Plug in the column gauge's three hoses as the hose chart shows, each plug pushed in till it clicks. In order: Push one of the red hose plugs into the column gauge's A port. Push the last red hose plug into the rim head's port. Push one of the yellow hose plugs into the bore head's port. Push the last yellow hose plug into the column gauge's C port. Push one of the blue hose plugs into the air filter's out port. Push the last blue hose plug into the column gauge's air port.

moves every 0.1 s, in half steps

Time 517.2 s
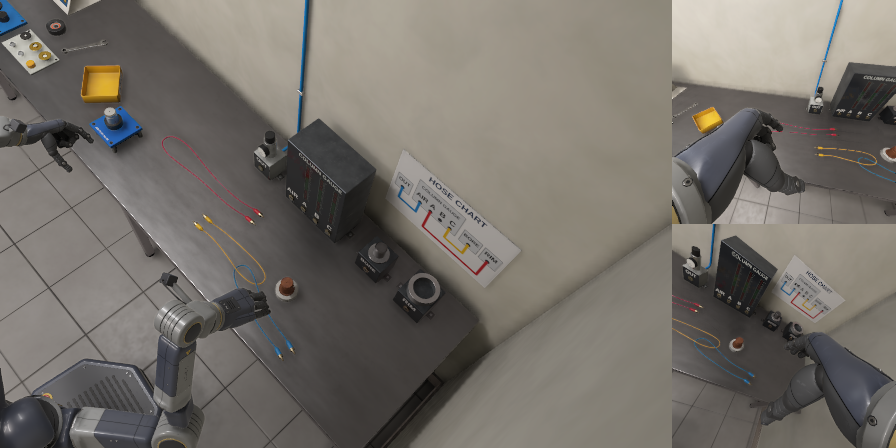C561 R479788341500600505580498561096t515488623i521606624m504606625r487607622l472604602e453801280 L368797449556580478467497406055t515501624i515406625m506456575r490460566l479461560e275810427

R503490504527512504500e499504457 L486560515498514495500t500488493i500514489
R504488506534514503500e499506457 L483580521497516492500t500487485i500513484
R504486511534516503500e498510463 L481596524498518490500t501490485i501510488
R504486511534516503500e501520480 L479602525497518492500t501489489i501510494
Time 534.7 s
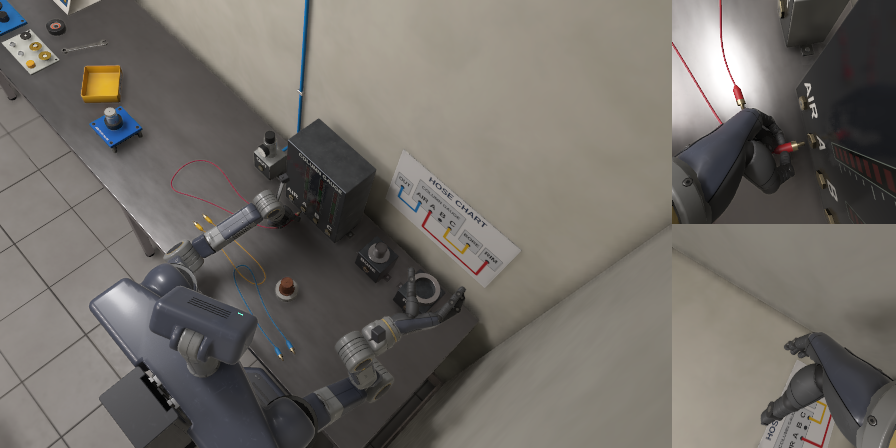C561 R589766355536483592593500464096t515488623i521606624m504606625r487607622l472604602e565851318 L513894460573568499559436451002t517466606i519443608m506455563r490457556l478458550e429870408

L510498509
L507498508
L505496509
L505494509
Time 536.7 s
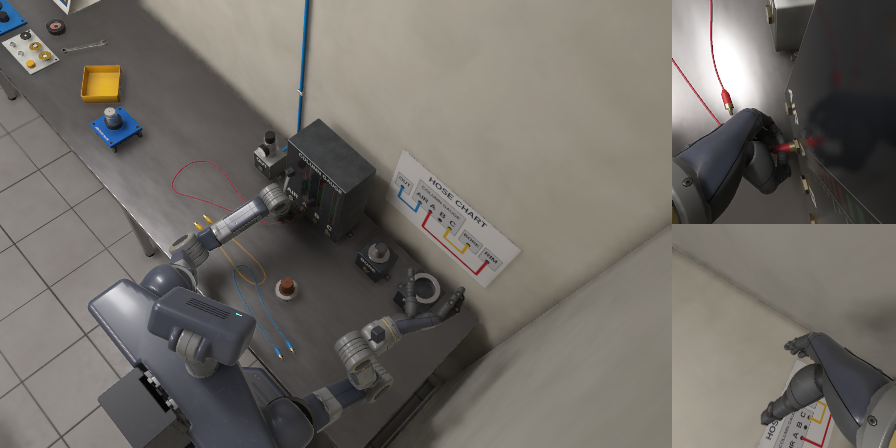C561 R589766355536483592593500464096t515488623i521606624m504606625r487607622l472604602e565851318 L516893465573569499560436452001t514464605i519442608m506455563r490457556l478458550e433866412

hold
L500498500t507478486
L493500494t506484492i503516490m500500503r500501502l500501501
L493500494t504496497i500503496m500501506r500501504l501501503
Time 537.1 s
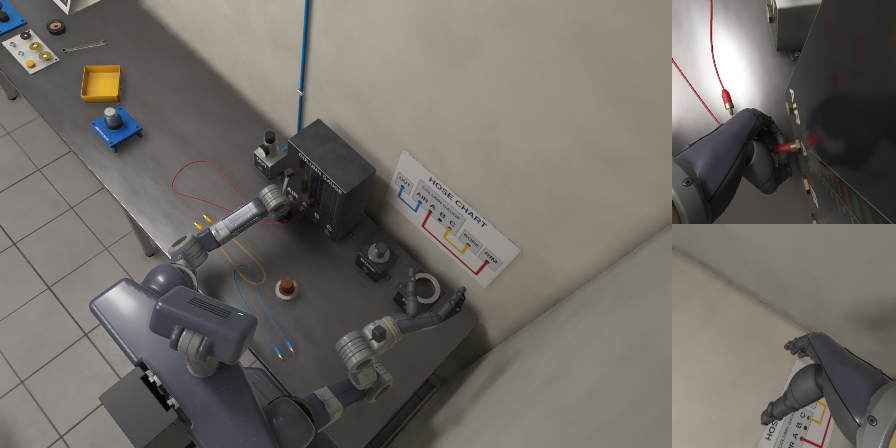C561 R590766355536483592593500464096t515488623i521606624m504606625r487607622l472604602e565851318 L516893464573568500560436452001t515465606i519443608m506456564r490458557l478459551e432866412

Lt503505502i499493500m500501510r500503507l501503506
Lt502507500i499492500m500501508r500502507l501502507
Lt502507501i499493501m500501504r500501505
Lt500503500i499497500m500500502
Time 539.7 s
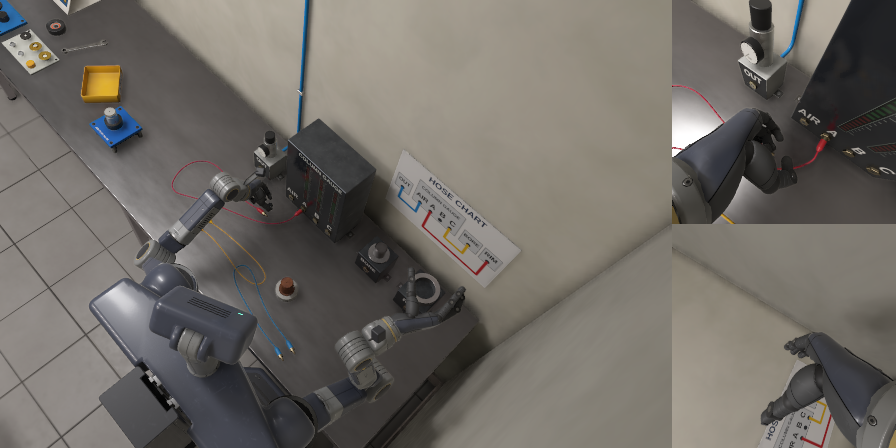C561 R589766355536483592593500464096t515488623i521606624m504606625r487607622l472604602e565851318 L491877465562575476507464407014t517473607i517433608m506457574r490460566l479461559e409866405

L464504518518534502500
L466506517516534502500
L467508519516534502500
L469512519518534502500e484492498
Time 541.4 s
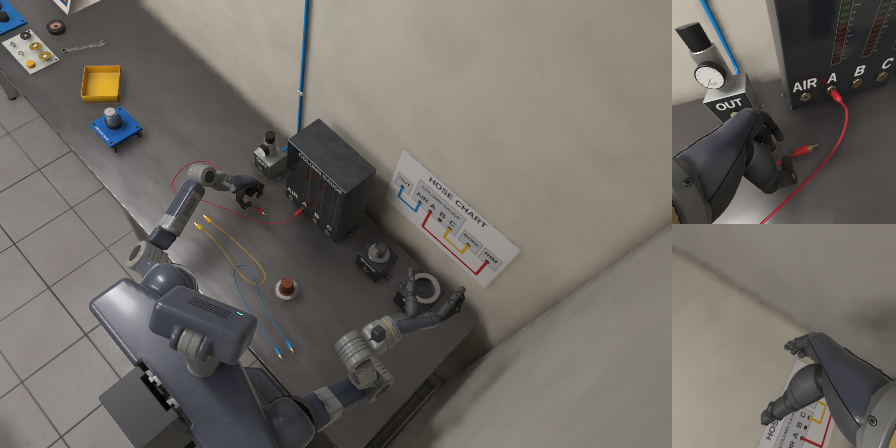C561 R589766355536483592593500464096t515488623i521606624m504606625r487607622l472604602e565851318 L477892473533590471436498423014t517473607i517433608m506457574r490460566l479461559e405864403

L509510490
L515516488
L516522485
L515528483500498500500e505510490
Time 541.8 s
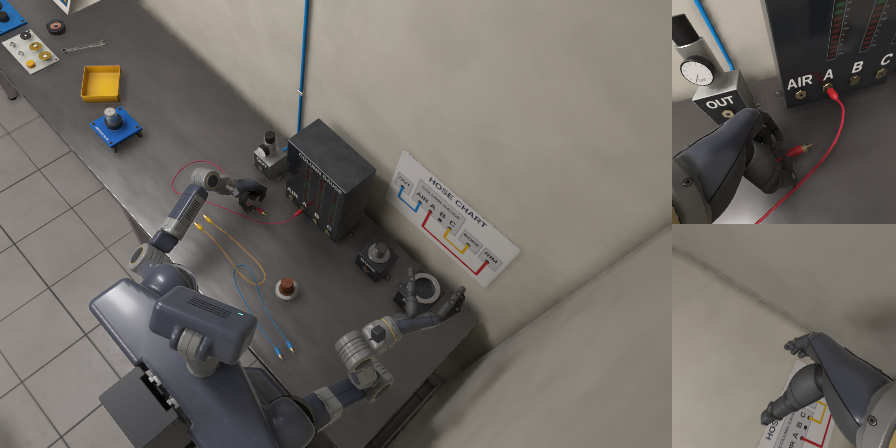C561 R589766355536483592593500464096t515488623i521606624m504606625r487607622l472604602e565851318 L479896471533590471436498423014t517473607i517433608m506457574r490460566l479461559e406866402

L514528486
L509524490
L508520493
L504512494
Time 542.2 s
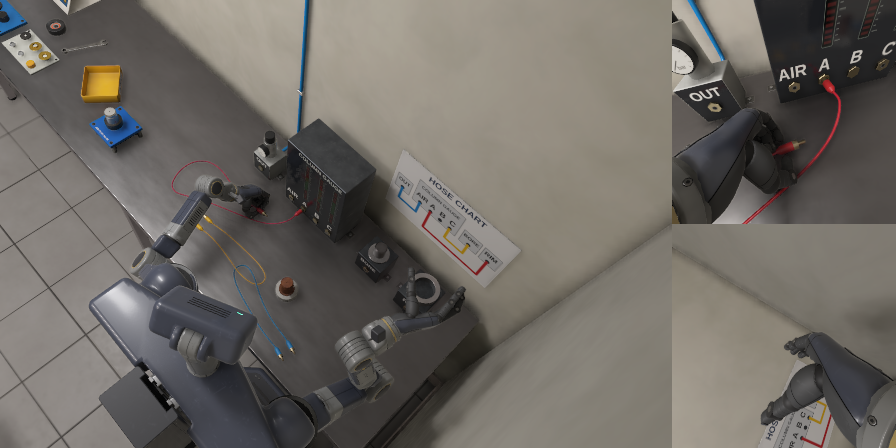C561 R589766355536483592593500464096t515488623i521606624m504606625r487607622l472604602e565851318 L482901469533590471437498423014t517473607i517433608m506457574r490460566l479461559e407869400

L502506495
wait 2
L499504498
hold
Lt500496500i500504500
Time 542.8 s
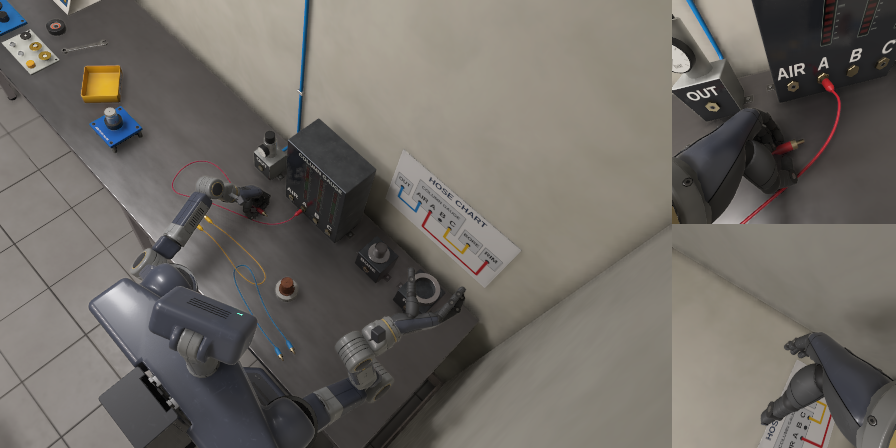C561 R589766355536483592593500464096t515488623i521606624m504606625r487607622l472604602e565851318 L482902469533590471437499423014t517473606i518433607m506457574r490460566l479461559e407869399

Lt500495500
Li500504500
L499502498i501504501
Li500504501
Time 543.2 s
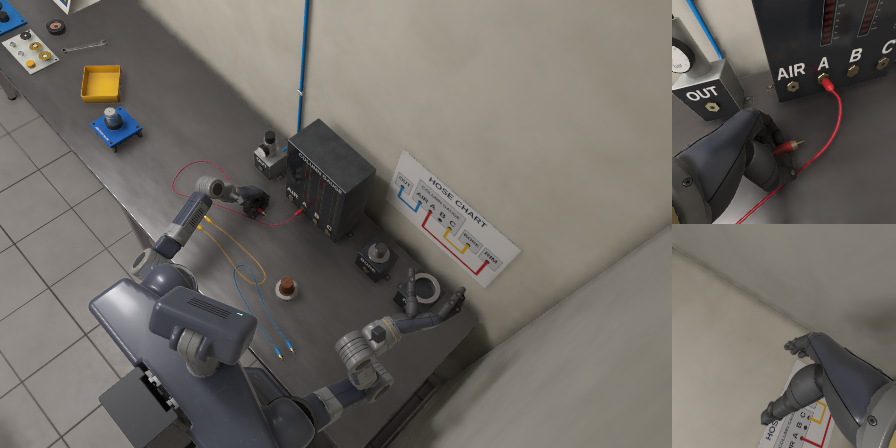C561 R589766355536483592593500464096t515488623i521606624m504606625r487607622l472604602e565851318 L482902469533590471437499423006t518469606i518439608m506457574r490460566l479461559e407869399

Lt499498500i500504500
Lt499497500i500505500
L499502496t500496500
Lt500499499i500502499
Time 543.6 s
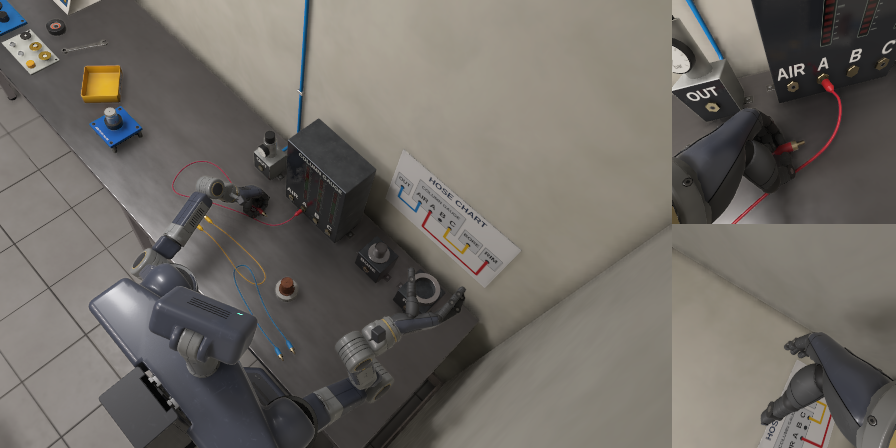C561 R589766355536483592593500464096t515488623i521606624m504606625r487607622l472604602e565851318 L482902469533590471437499423003t517467607i518442608m507457574r490460566l479461559e407869399

Lt501495497i501505497m500500498r500500498l500499498
Lt501492496i502508496m500500497r500500497l501500497
L499500498t501490495i502510495m500500497r500500497l501499497
L500490496t502483491i503515491m500500497r500500497l501499498
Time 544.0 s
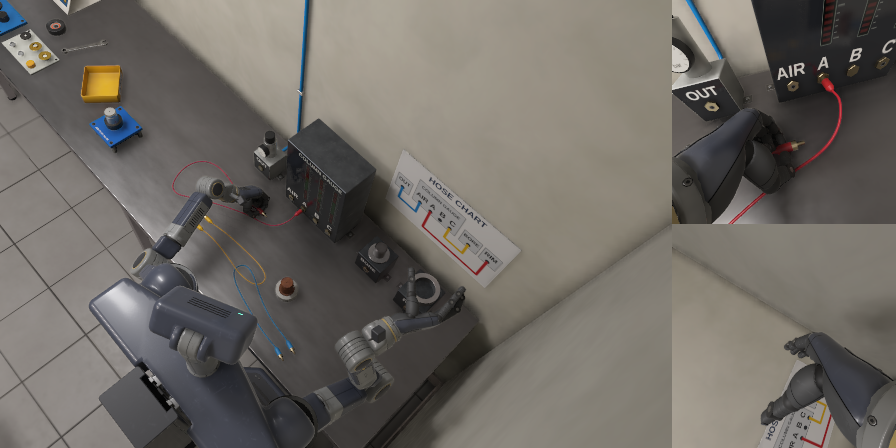C561 R589766355536483592593500464096t515488623i521606624m504606625r487607622l472604602e565851318 L482902469533590471437498423002t518466605i519443607m507457571r490460563l479461556e407869399

L502476493t503478487i504520487m500500497r500500497l500500498
L511456485497496499500t502482490i503517490m500500497r500500497l500500498
L525442469493490498500t501486493i502513493m500500497r500500497l500500498
L542440452488482496500t501490495i502510495m500500497r500499497l500499498e497500499
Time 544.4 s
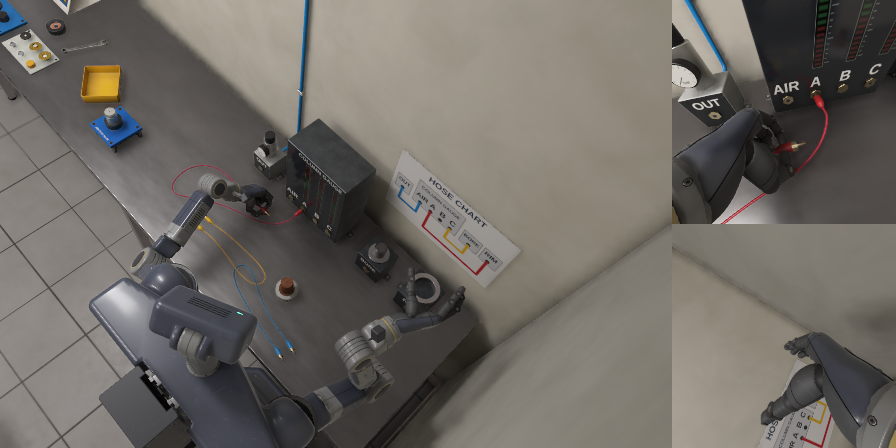C561 R589766355536483592593500464096t515488623i521606624m504606625r487607622l472604602e565851318 L486892464535589470441496419001t517466606i522443608m507457567r490460559l479460553e407868400

L553448437484476493500m500500497r500499497l500499498e504508494
L560458428482474492500t502487493i499512493m500500497l500499498e515518488
L563468424479472491500t503485491i501514491m500499498r500499498e522522485
L566478425479470489500t503483490i501516490m500499498l500499499e527526481
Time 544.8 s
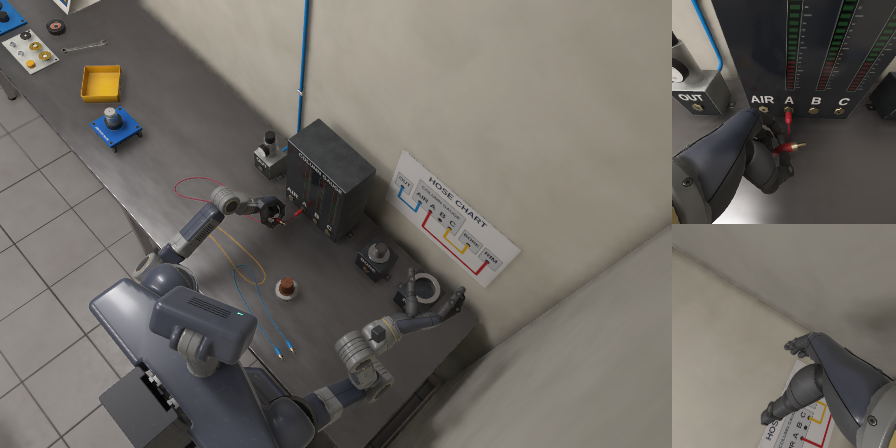C561 R589766355536483592593500464096t515488623i521606624m504606625r487607622l472604602e565851318 L500883449548581467458487410001t517466606i520443607m507456564r490459557l478459551e409872397

L567484423480470488500t504481488i502518488m500499499r500499499e534528476
L569486422480472488500t504479486i504519486r499498499e538530477
L567490423480470488500t503482490i502516490m500499499e543528477
L566494421483470489500t502487493i502512493m500499498r500499499l500499499e545526478
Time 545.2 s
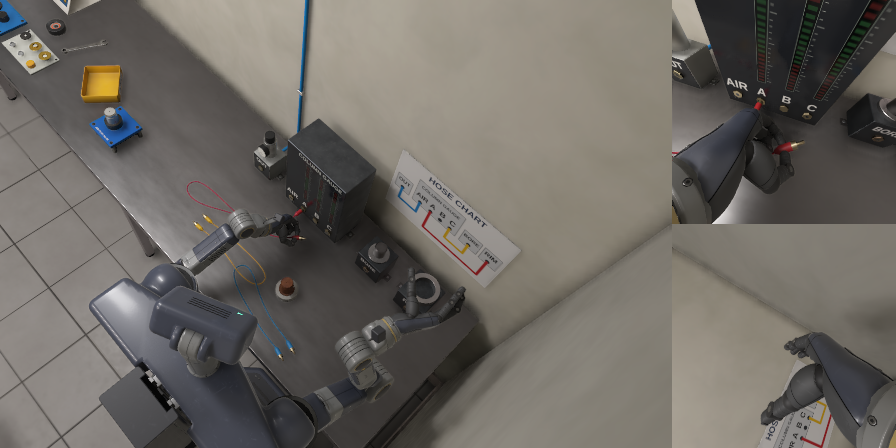C561 R589766355536483592593500464096t515488623i521606624m504606625r487607622l472604602e565851318 L516881432562572468478477405002t517465606i519443608m507455562r490457556l478458551e417878391

L569496422484470491500t502490495i502510495r500499499e549522483
L569498422484472493500m499500500e553514493
L569500422485472495500m500500501l501501501e555508504
L569502422486470497500e562500517
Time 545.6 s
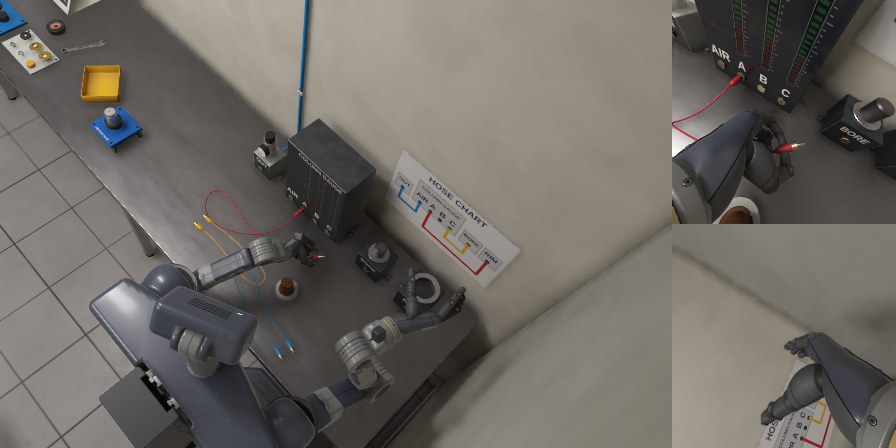C561 R589766355536483592593500464096t515488623i521606624m504606625r487607622l472604602e565851318 L532881415571566475498467406002t517466606i520443608m506454562r490456555l478458550e428882389

L569504424485472499500e573490528
L572504425485474501500e585482532
L572506425484474504500t503487493i501512493r500500501e597476529
L573508423484474504500t503485491i501514491e605472522
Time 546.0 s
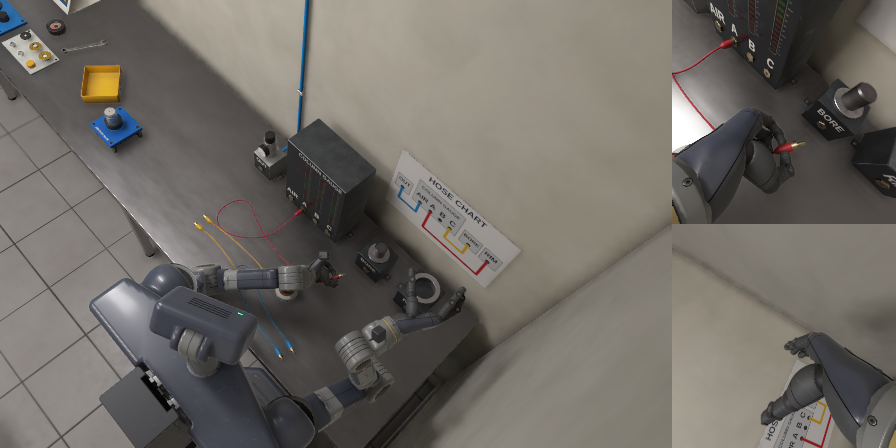C561 R589766355536483592593500464096t515488623i521606624m504606625r487607622l472604602e565851318 L548882399574565483517457412002t518466606i519443608m507454562r490456556l478458551e446879395

L574508425485476506500t503482490i503516490e611468509
L575510426484478508500t503480488i504517488e609464494
L575512426482478509500t503478486i504519486e606460481
L575514428479478508500i505520486e600460470
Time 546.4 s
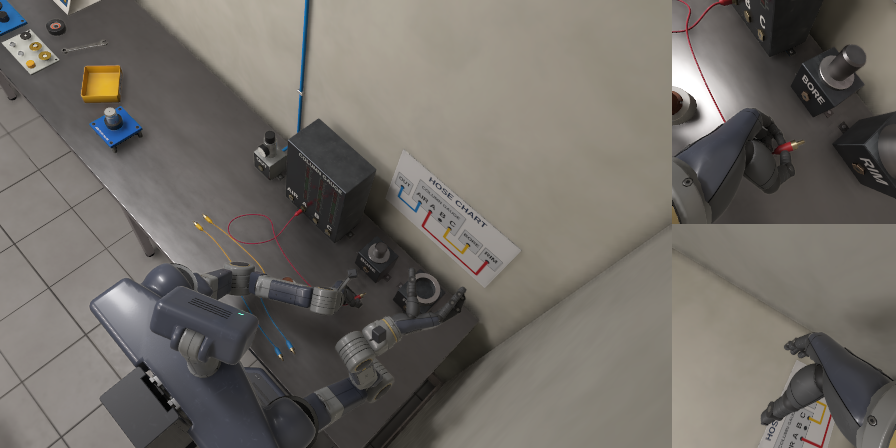C561 R589766355536483592593500464096t515488623i521606624m504606625r487607622l472604602e565851318 L565885384573568488535448422002t518465606i518443607m507454562r490456556l478458551e470871395

L577516432479480508500e592460460
L579518438481482507500e587456454
L579522444481480507500e579452450
L575522461481480505500
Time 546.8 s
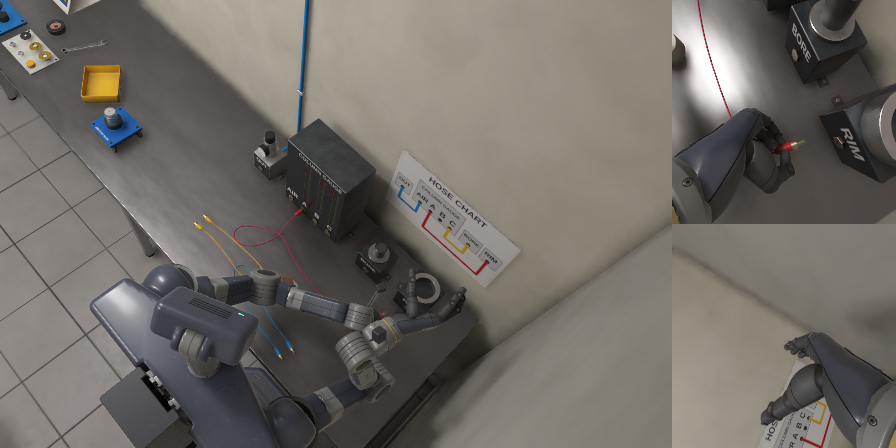C561 R590766355536483592593500464096t515488623i521606624m504606625r487607622l472604602e565851318 L583890371570570489550440438002t518465606i518443608m507454562r490456556l478458551e490861385

L565520479482480505500
L551516500485484501500
L537512514491490499500
L522506519
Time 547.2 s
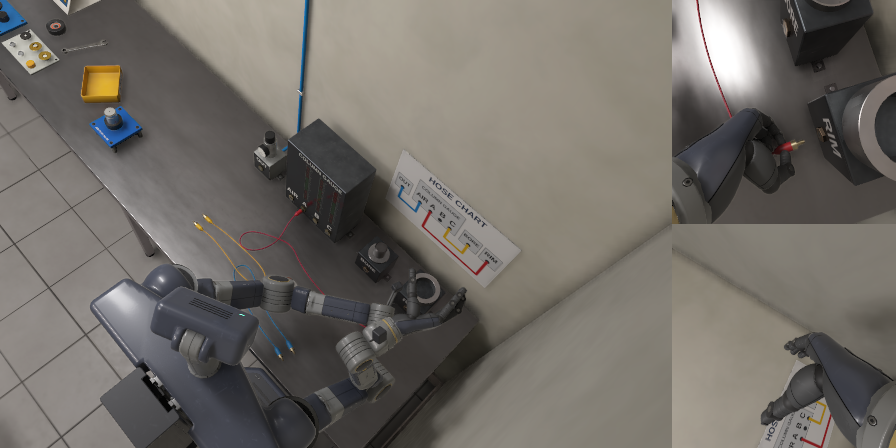C561 R590766355536483592593500464096t515488623i521606624m504606625r487607622l472604602e565851318 L594893371570571490557436449002t518465606i518443608m507454562r490456556l478458551e499853377

L510500515t502480487i504519487
L503498507t502482489i504517489r500500499
L499498503500500500500t502486492i503513492m500500499l500499499
Lt501490495i502510495
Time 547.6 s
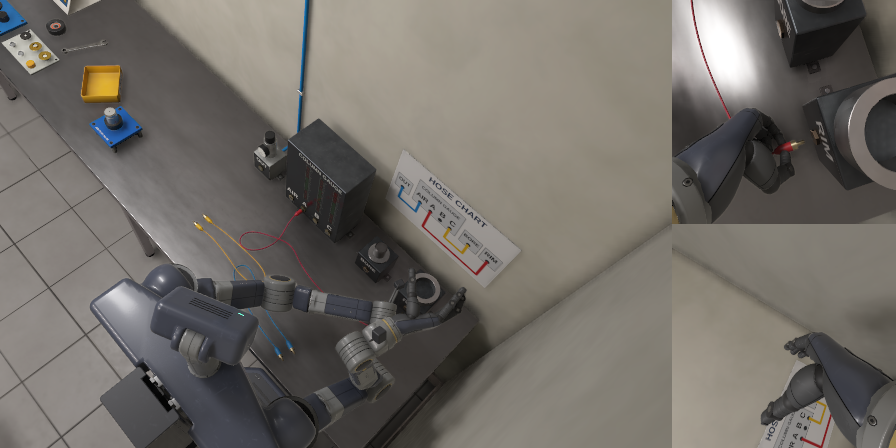C561 R589766355536483592593500464096t515488623i521606624m504606625r487607622l472604602e565851318 L595893372570570490557436449002t518466606i518443608m507454562r490457555l478458550e500851377

hold
Lm500500501
hold
L496498501
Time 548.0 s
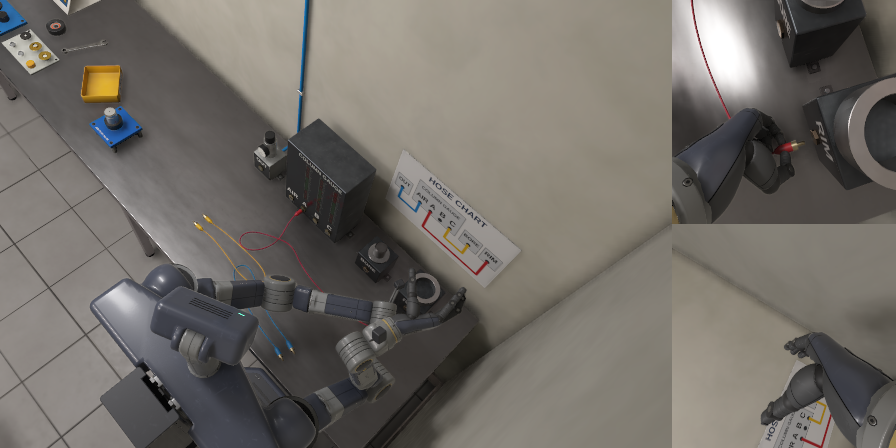C561 R590766355536483592593500464096t515488623i521606624m504606625r487607622l472604602e565851318 L595893372570570490557436449002t518466606i519443608m507454562r490456555l478457550e500851377

L494498502
hold
hold
hold
L503500507500498500500
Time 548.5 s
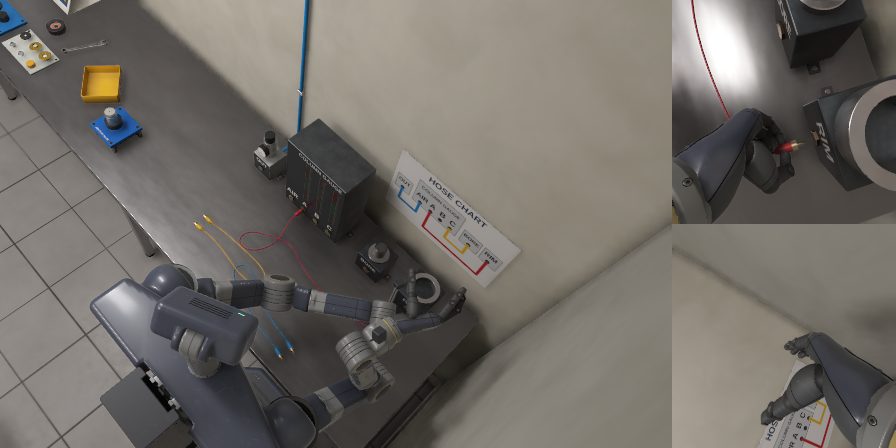C561 R590766355536483592593500464096t515488623i521606624m504606625r487607622l472604602e565851318 L595893372570570490557436449002t518466606i519443608m507454562r490456555l478457550e500851377

L508500514
L509498514
L508496510
L505496509
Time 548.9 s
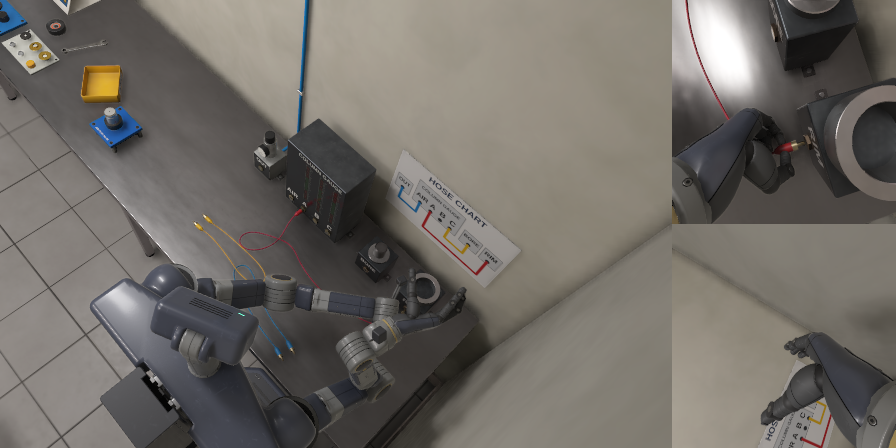C561 R590766355536483592593500464096t515488623i521606624m504606625r487607622l472604602e565851318 L597893375570571491558436450002t518466606i519443608m507454562r490456555l478457550e502849376

L505498509
L505498509
L505496509t503487493i502512493l500501501
Lt503485491i502514491
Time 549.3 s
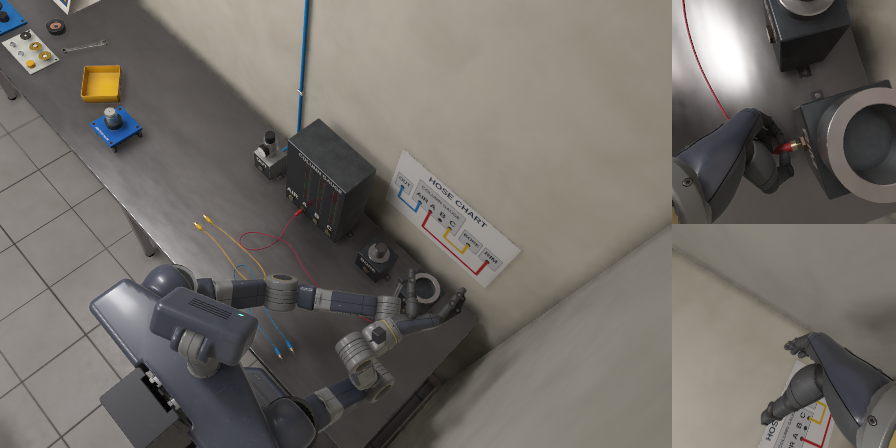C561 R589766355536483592593500464096t515488623i521606624m504606625r487607622l472604602e565851318 L598893377570571491558436450002t517466606i519443608m507454562r490456555l478458550e503847376

L500498504t503483490i503516490
Lt503481488i503518488
Lt504479486i503520486
Lt504478486
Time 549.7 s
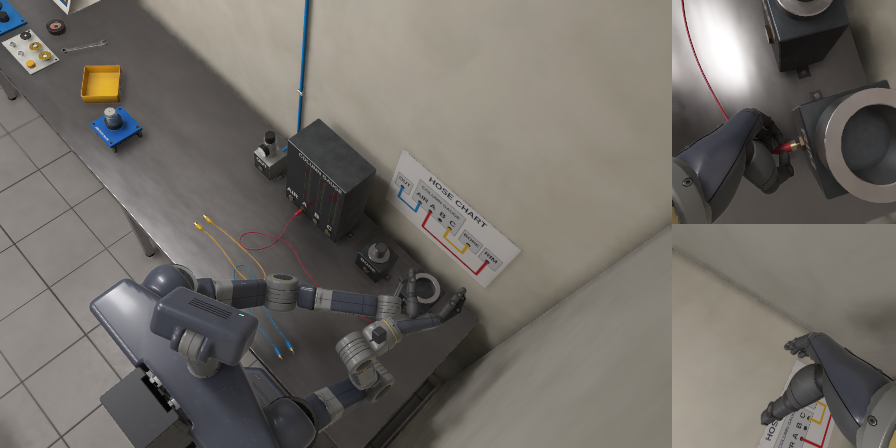C561 R589766355536483592593500464096t515488623i521606624m504606625r487607622l472604602e565851318 L599893377570571490558436450002t517465606i519443608m507454562r490456555l478458551e503847376

hold
L500498506
L504496509
L507494512
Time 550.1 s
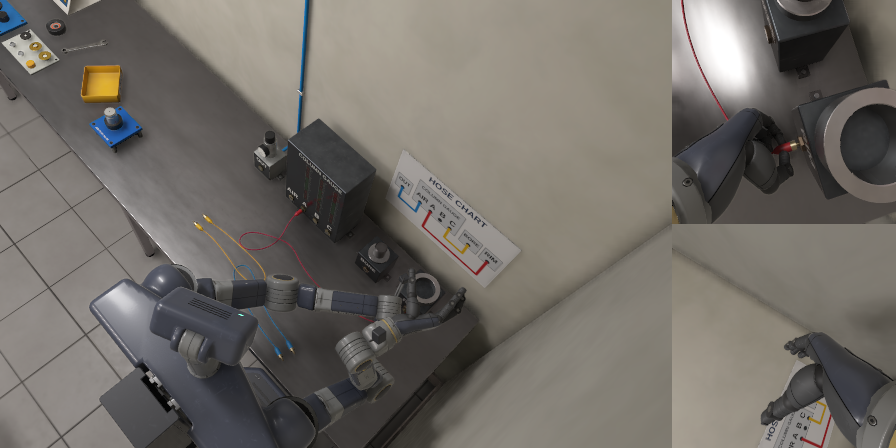C561 R589766355536483592593500464096t515488623i521606624m504606625r487607622l472604602e565851318 L599893377570571490558436450002t516465606i519443608m507454562r490456555l478458551e503847376

L512494515
L513494517
L511494513
hold
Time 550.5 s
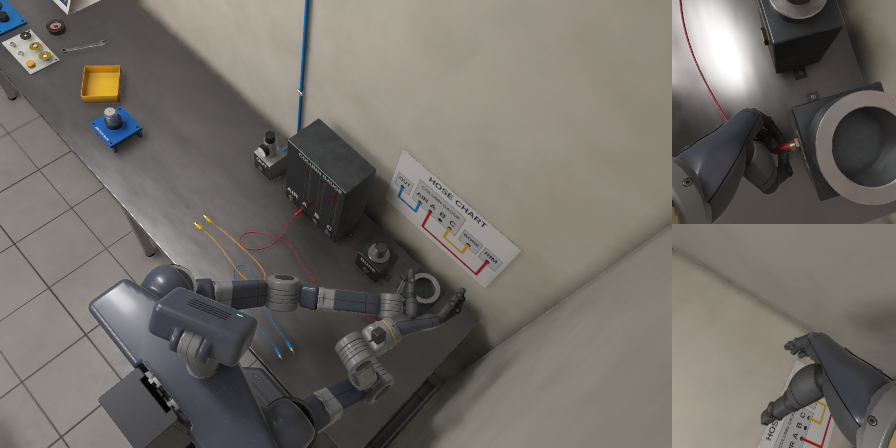C561 R589766354536483592593500464096t515488623i521606624m504606625r487607622l472604602e565851318 L600893378570571490558436450001t515465605i519442608m507454562r490456555l478458551e504844375

hold
hold
L500498504t503489494i502512493
L492502497t501500500i500501500
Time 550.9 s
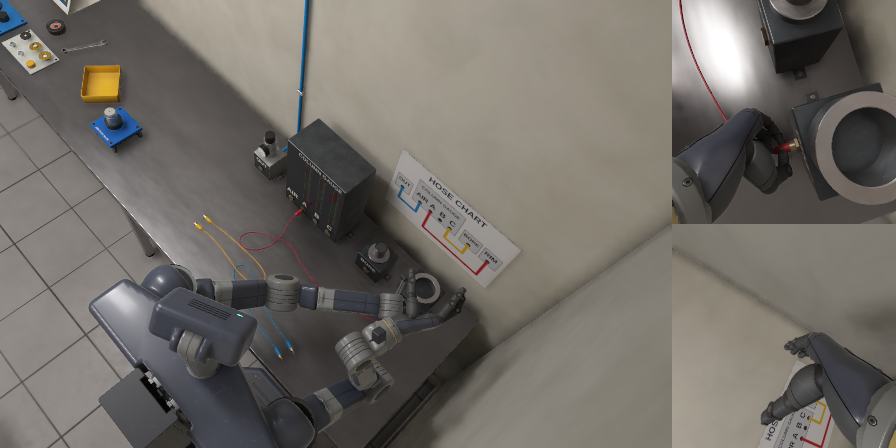C561 R589766355536483592593500464096t515488623i521606624m504606625r487607622l472604602e565851318 L600893378570570491558436450002t516465605i518442608m507454562r490456555l478458551e504845375

L492502497t500501500i500499500
Lt499503500i500498500
Lt499504501i500497500
L495500498t500506501i499494500m500501503r500501502l500500501
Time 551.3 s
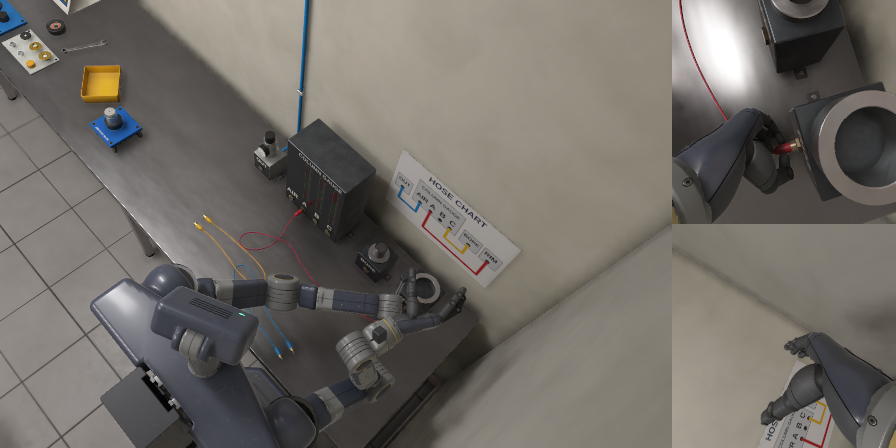C561 R590766355536483592593500464096t515488623i521606624m504606625r487607622l472604602e565851319 L599893378570571491558436450008t515469606i518439608m507454562r490457555l478458551e503846376

Lt501505501m500502507r500502506l501503503
Lt502501500m500502507r500501504l501501504
Lm500501507r500502506l501502504
Ri499500500m500493500r500499500 Lm500500505r500501505l501500505
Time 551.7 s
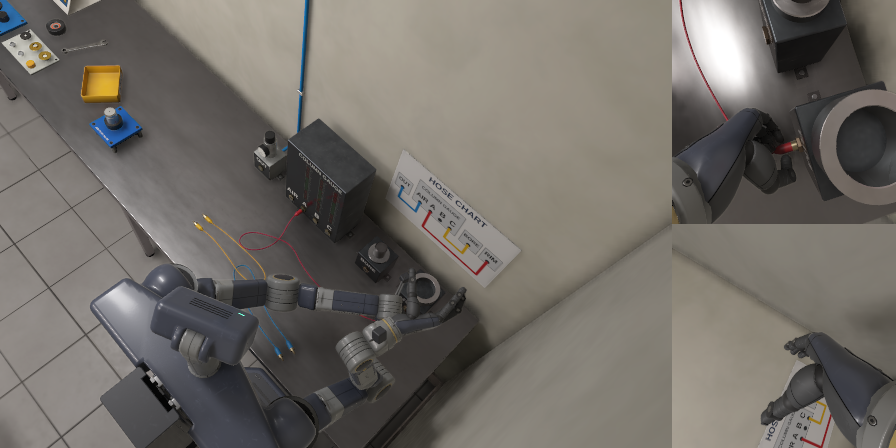C561 R590766355536483592593500464096t515488623i521606624m504606625r487607622l472604602e565851319 L599893377570571491558436450011t517471607i517434608m507457572r490459562l478461556e503846376

Ri497500500m500467494r500480501l501492504 Lr500501504
Ri495500500m501445473r501448487l503463506 Li500501500l500500502
Rm502451457r502439457l507440486 Lm500500501r500500501l500500501
Ri497500500m502475462r502461448l506449460 Lr500500501l500500501
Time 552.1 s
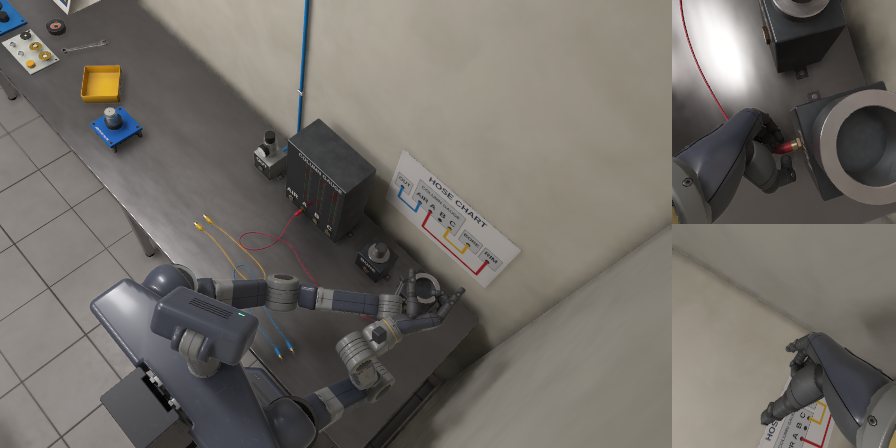C561 R590766355536483592593500464072t515488623i516604624m505546590r489544592l475549598e565851318 L599893377570571491558436450010t517471607i517435608m507457574r490460565l479461559e503846376

Rm501493480r502488463l507477456
Rm500498493r501499489l501496476
Rm500500495r500500498l500500492
R496500500t500504501i500492501m500500496r500500497l500501495 L496496500
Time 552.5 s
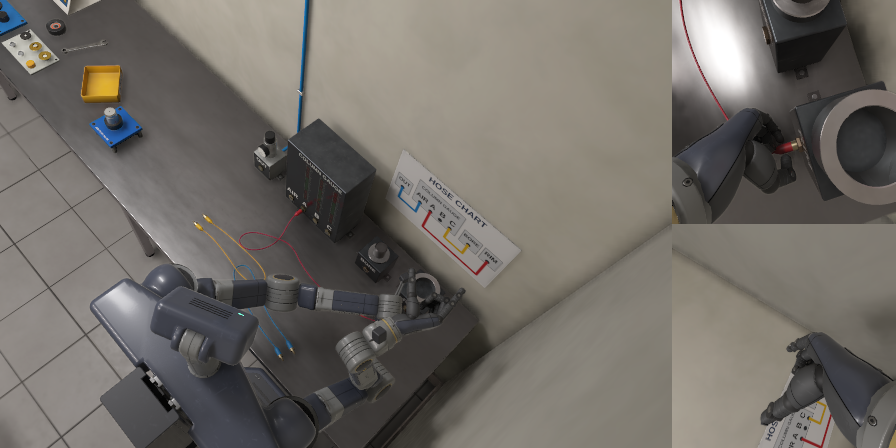C561 R590766355536483592593500464071t515488623i515605624m506544576r490540569l479538563e565851318 L599893377570571491558436450010t517471607i517435608m507457574r490460566l479461559e503846376

R489506504497498499500t500512501i500484500 L492488497
R480514510493494498500t500513501i500485496 L487476494
R469528519486486497500t500511498i500486487 L474458493
R454542526481482495500t500510493i501488484 L457442495e484512530
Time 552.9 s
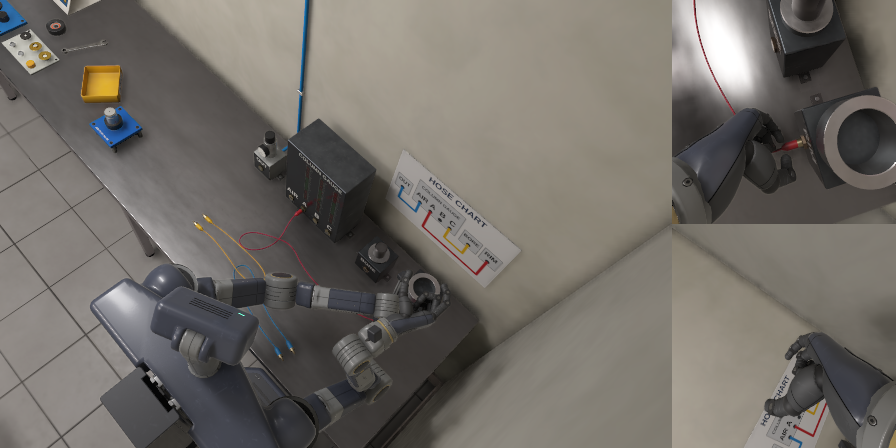C561 R585772358529489595596496471044t515504623i515582616m506543574r490540566l479539560e564853318 L595886376570570491558436449010t517471607i517435608m507457574r490460566l479461559e502848378

R444554532476480494500t500512485i501490489 L439434508504504499500e470522546
R435560538477480496500t500510485i501490495 L425434527507508495500e459532554
R433562543477480496500t501511490i501491499 L418444544512516491500e446538559
R435562542476478494500t501511496i501495500 L418450555517524489500e436538561
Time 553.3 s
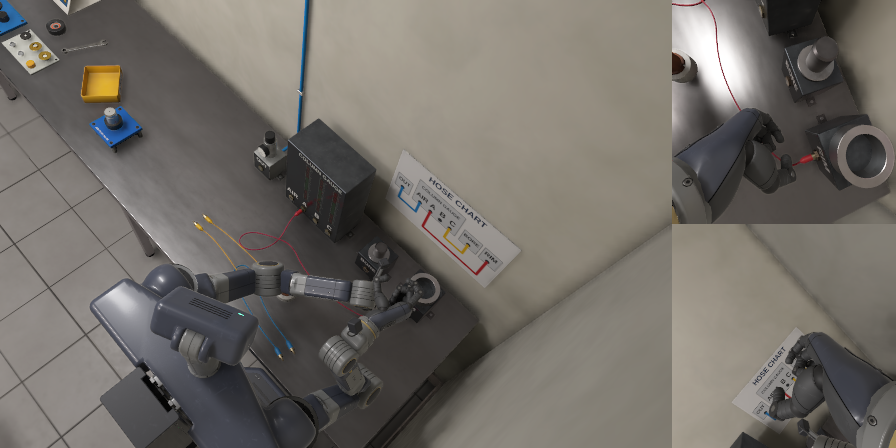C561 R571786367514506599599489487023t516518607i517569608m506543574r490540566l479539560e559860316 L580873383573567489549437440010t517471607i517435608m507457574r490460566l479461559e493855389

R434564540478478493500i500499500 L419456561519526488500e429536560
R434564540479480495500t500503499i501493498m500500499r500501499l500500499 L420460565519526488500e423534555
R436564540477480496500t500497500i500499500m501500500r500501500l500499500 L421462569519526488500e418530549
R436564540477480496500t501502500m500500501 L424464570521526488500e413528542
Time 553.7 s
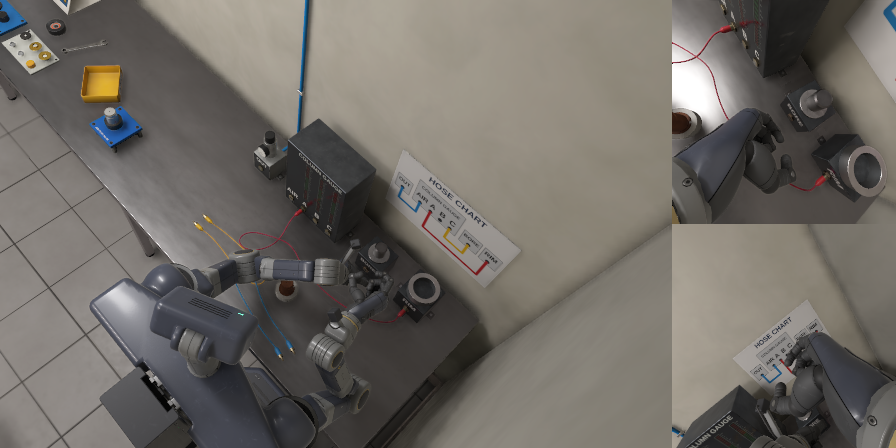C561 R556801376499522598599485505017t517522607i517566607m507543574r490540566l479539559e553868314 L563864398576562484530443423010t517471607i517435608m507457574r490460566l479461559e476862401

R436564540477480496500t501506498i501496498m500500499r500500499l500500499 L424468570521526488500e410528534
R437564541476478494500t501513495i502488494m500500497r500500497l501500498 L427468571518526487500e408526527
R437564541476478494500t500501500i500502501m500500501r500500501l500501500 L427468573518526487500
R437564541479480495500m500500502r500500502l500500501 L428468575520526486500
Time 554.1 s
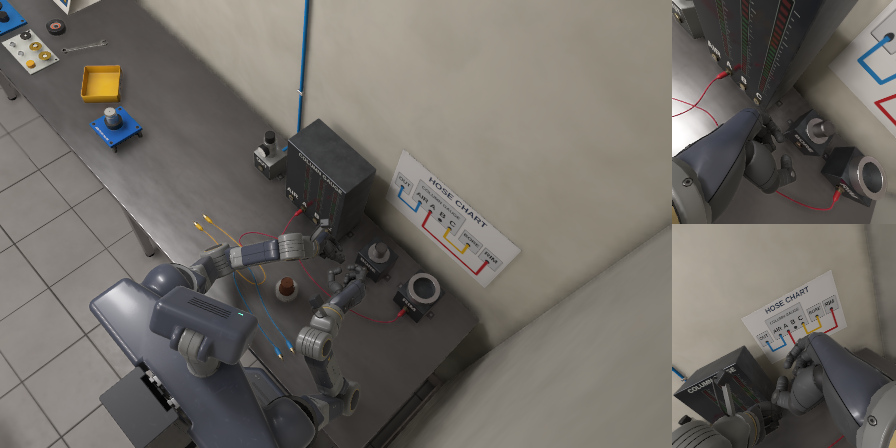C561 R542816385485539591596483523008t518530605i518563606m506543574r490540565l479539559e547873312 L546857414579557477508454412010t517471607i517435608m507457574r490460566l479461559e455868407

R435564542479480495500 L428470575521526488500
R434564540477480496500e487508499 L428472575519526488500e419514497
R436564540477480496500t500499500e492504501 L429472577518526487500e425510495
R439564541477480496500 L429472577520526486500e434508491
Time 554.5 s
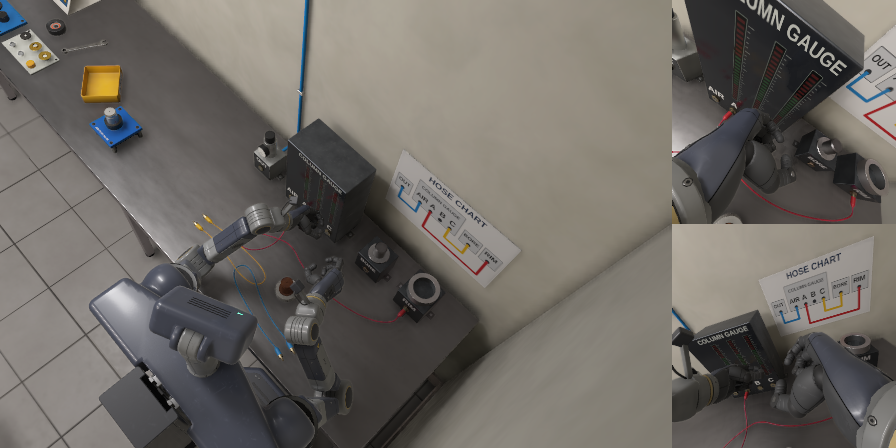C561 R527832394474554580590485540014t517527606i518568608m506543574r490540566l479539559e543875312 L531850431579553470486467407010t517471607i517435608m507457574r490460566l479461559e437872406

R439564541477480496500 L431472576521526488500e444502494
R437564541479478495500 L431472576521526488500e454496498
R437566541479478495500 L436474572520526486500e463492504
R439564541479480495500 L443476565520526486500e471488507
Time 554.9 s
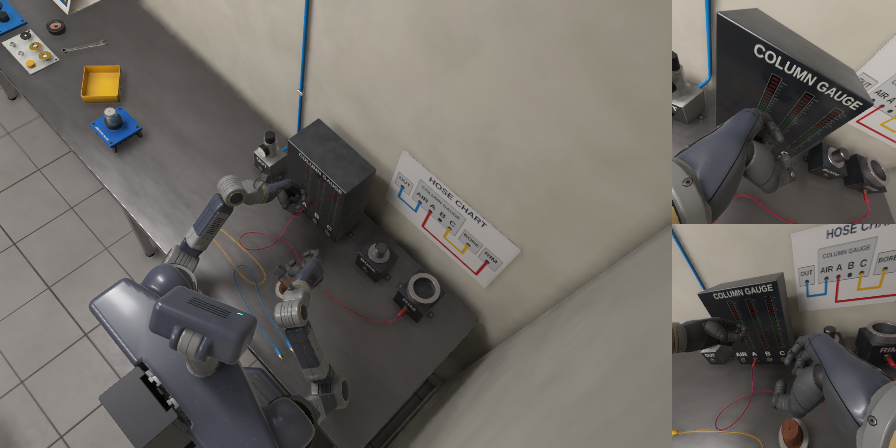C561 R513847403464568564582490556014t517527606i518568608m506543574r490540566l479539559e540875314 L516845447577551462465484408010t517471607i517435608m507457574r490460566l479461559e426872405

R442558537479480495500 L454480554521526488500
R446552533479480495500 L465486541519524488500
R455544528477480496500 L477490524515518490500
R466532522479480495500 L485492512510512494500
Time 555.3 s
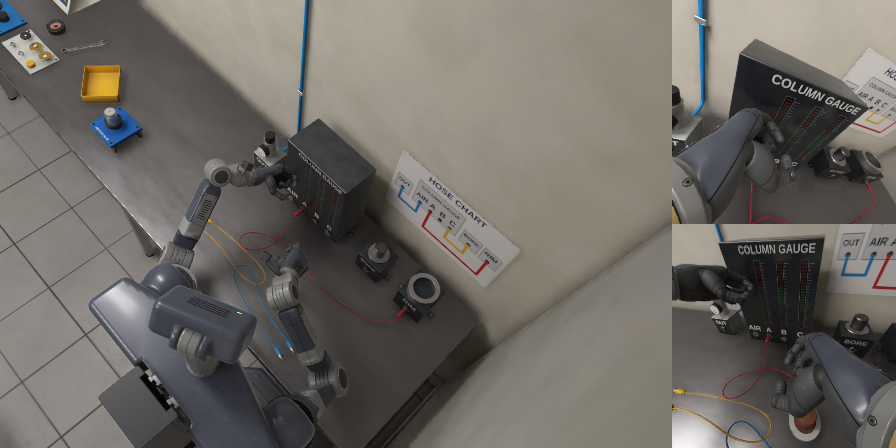C561 R501859410458579545572498569014t517527606i518568608m506543574r490540566l479539559e539872321 L509842456575550456450499413010t517471607i517435608m507457574r490460566l479461559e423869407

R480520514485486495500 L493494505
R488512507490492497500
R494504500496496500500
hold
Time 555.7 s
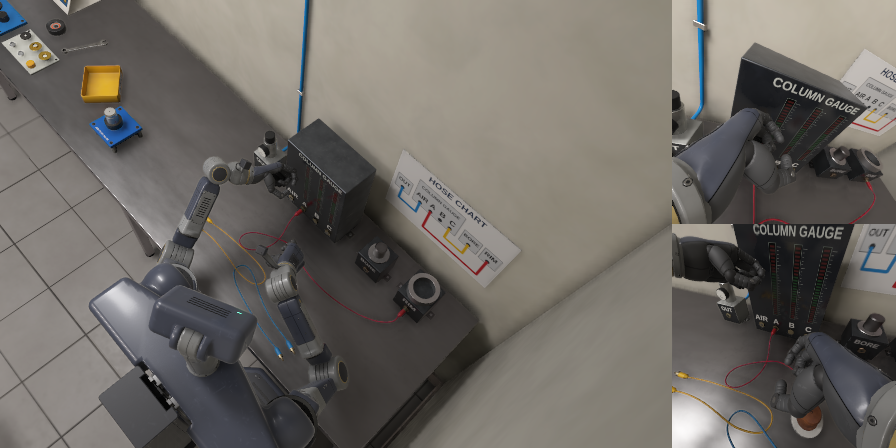C561 R499861412457582538568502573014t517527606i518568608m506543574r490540566l479539559e539870324 L508842456574550456449500414010t517471607i517435608m507457574r490460566l479461559e423869408

hold
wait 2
L500500496
L503500492
hold
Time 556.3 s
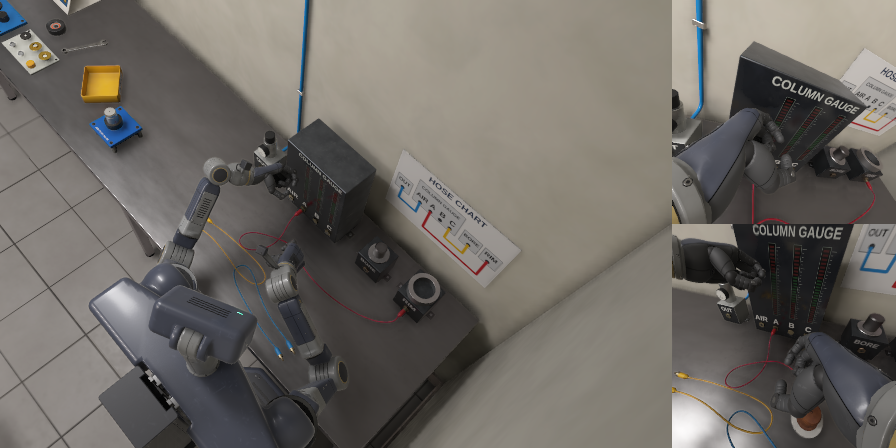C561 R499861412457582538568502573014t517527606i518568608m506543574r490540566l479539559e539870324 L509842456574550456449500414010t517471607i517435608m507457574r490460566l479461559e423869407

hold
hold
B500501500
B498507500
B495518500
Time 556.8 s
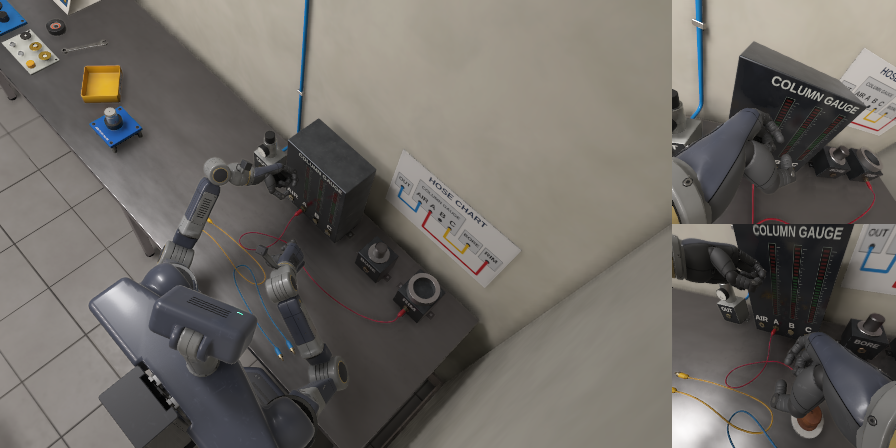C561 R498861412457582538568502573014t517527606i518568608m506543574r490540566l479539559e538870325 L508842456574550456449500414010t517471607i517435608m507457574r490460566l479461559e422869408

B491529500
B489538500
B486546500
B485552500
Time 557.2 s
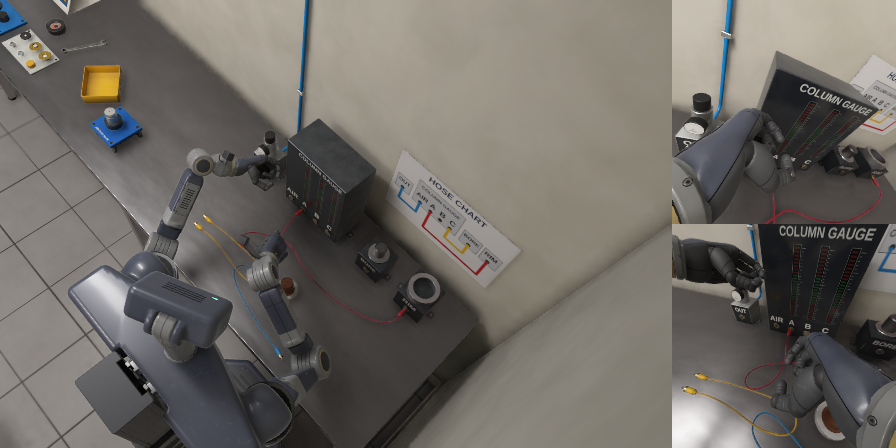C561 R483861420457582538568502573014t517527606i518568608m506543574r490540566l479539559e523870333 L494842464574550456449500414010t517471607i517435608m507457574r490460566l479461559e408869416

R500500500 B484556500
B483558500
B482559500
B483556500
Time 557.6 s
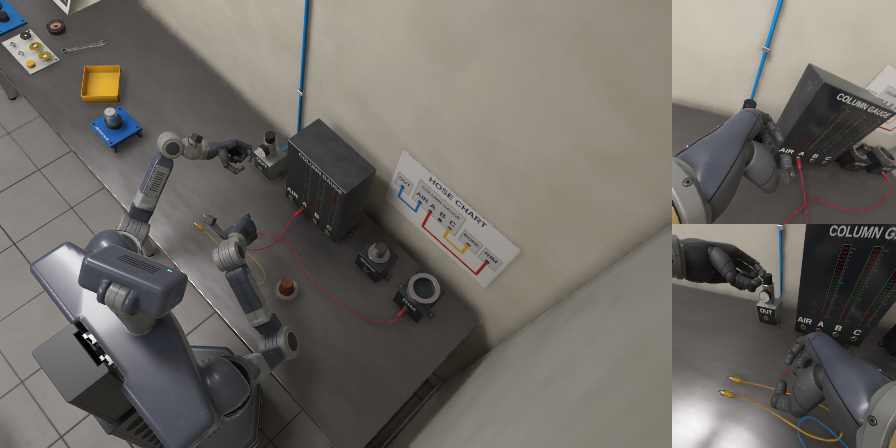C561 R460861434457582538568502573014t517527606i518568608m506543574r490540566l479539559e500870346 L470842478574550455449500414010t517471607i517435608m507457574r490460566l479461559e385869429

B485552501
B487546501
B489538500
B492528500
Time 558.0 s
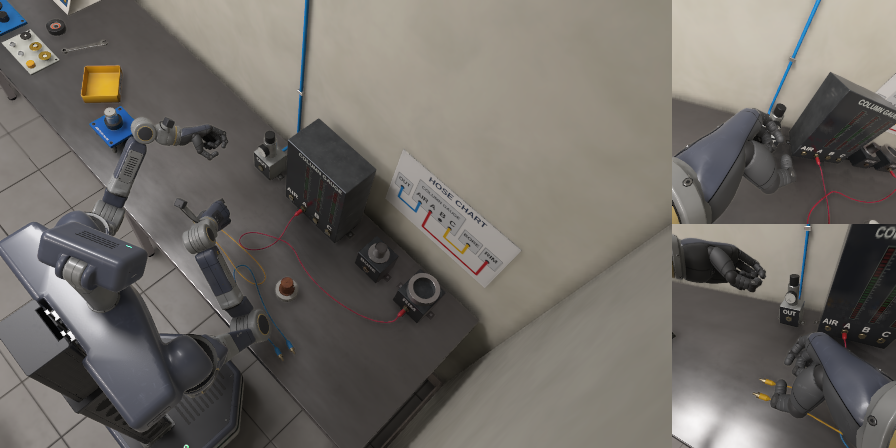C561 R441861445457582538568502573014t517527606i518568608m506543574r490540566l479539559e481870357 L451842489575550456449500414010t517471607i517435608m507457574r490460566l479461559e366869440

B495518500
B498508500
hold
hold
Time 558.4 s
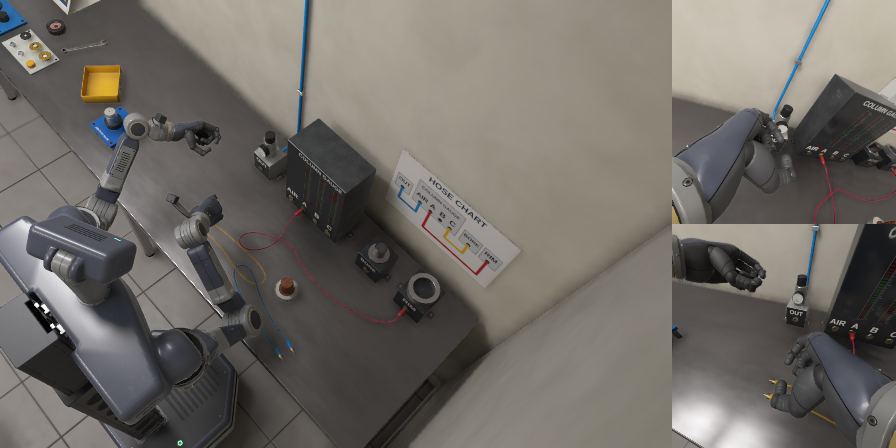C561 R437861447457582538568502573014t517527606i518568608m506543574r490540566l479539559e477870359 L447842491574550456449500414010t517471607i517435608m507457574r490460566l479461559e362869443

hold
hold
hold
hold
